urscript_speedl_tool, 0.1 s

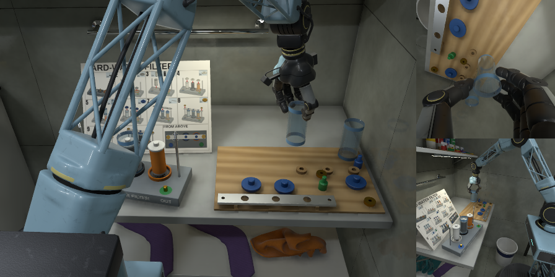R 246 576 956, 20 98 9, -37 -1 93, 52, tips 0 -35 175, 30 29 177, 0 40 179, -30 28 177. Base. Camera 780, -2 58 82, 100 3 0

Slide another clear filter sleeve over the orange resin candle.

speedl(in_tool([0.216, 0.035, -0.144, 0.05, 0.00, 0.20]), a=5)
rq_move(193)
set_thumb([0.000, 0.000, 0.000])
set_index([0.000, 0.000, 0.000])
set_middle([0.000, -0.027, -0.006])
set_ring([0.000, 0.000, 0.000])
set_base([0.000, 0.000, 0.00])
